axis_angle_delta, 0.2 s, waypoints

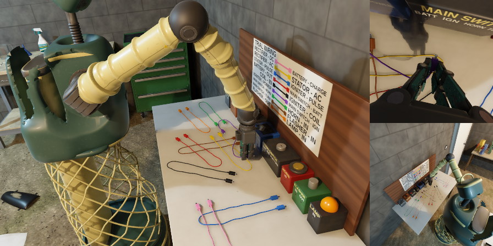R 710 -290 64, 0 1 -100, -7 -100 -1, 13. Base. Camera 355 -1246 850, 8 86 -51, 99 -14 -9

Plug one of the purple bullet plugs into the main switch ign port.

position: 1.7 -1.2 -0.7; rotation: -0.29 -0.43 0.86 0.7; gripper: 0.0
base: 0.0 0.0 0.0
